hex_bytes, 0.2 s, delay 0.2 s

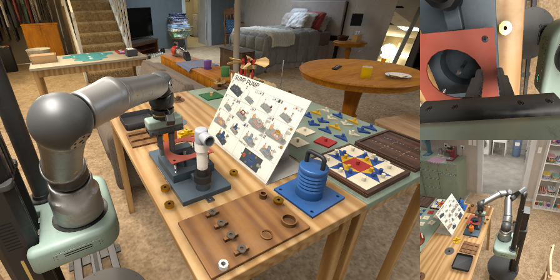R -149 439 758, 0 100 0, -88 0 -48, 24. Base. Camera 542, -1 47 88, 100 1 0

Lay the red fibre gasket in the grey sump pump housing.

80280186A800800800D37800800800
